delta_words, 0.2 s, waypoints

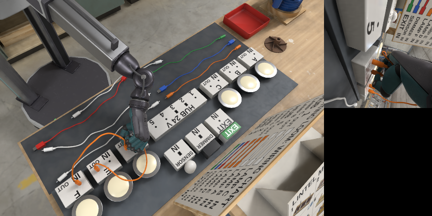R -114 710 246, -69 46 -56, 64 2 -77, 0, tips 17 36 105, 19 56 103, 7 34 78, -8 29 71, -18 31 64. Base. Camera 769, 1 87 49, 100 -1 0

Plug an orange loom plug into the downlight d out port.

R left 1 down 6 near 1 tipaway 0 open 1t504522484i504482486m500499496r500499496l501500496 B500500500
